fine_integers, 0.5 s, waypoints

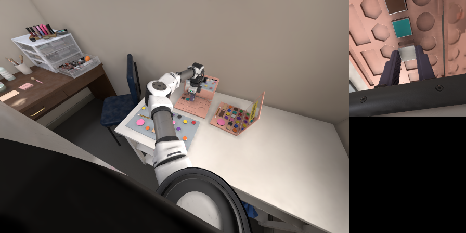R 867 184 40, 0 0 -100, 100 -1 0, 25. Base. Camera 238 32 623, 56 27 -78, 43 -90 0
86736,18428,4006,22355,22072,-28,2530,0,0,0

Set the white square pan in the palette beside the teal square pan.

86724,18457,2720,22307,22093,16,2053,-21,25,2
